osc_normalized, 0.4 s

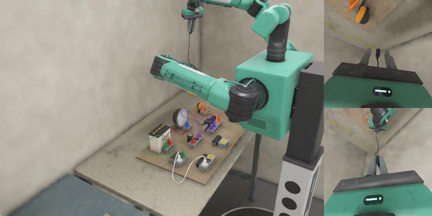R 608 -185 1405, 22 -14 -96, 53 85 0, 11. L 633 -202 1021, 37 -45 -81, 77 64 0, 42. Base. Camera -324 1123 1740, 60 -66 -46, -76 -65 -6

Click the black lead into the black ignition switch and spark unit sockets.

[0.000, 0.000, 0.000, 0.000, 0.000, 0.000, 1.00, 0.028, -0.030, -0.005, 0.009, 0.002, -0.063, 0.35, 0.000, 0.000, 0.000]
